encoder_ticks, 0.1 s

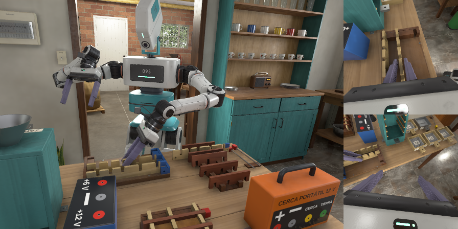R joints 74 48 -48 125 -116 108 62, 492 -215 231, 57 0 -82, 0 -100 0, 128. L joints 75 33 -81 76 -90 53 -21, 629 74 51, 31 -52 -80, -86 -51 0, 23. Torso joints 350. Base. Camera 1302 382 486, -93 -18 -31, -20 98 4
2894,2589,1500,3475,723,3273,2749,128,2906,2424,1132,2912,1029,2654,1805,23,350,0,0,2048

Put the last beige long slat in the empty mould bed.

2894,2589,1500,3476,723,3273,2749,128,2909,2427,1133,2914,1032,2657,1805,23,350,0,0,2048
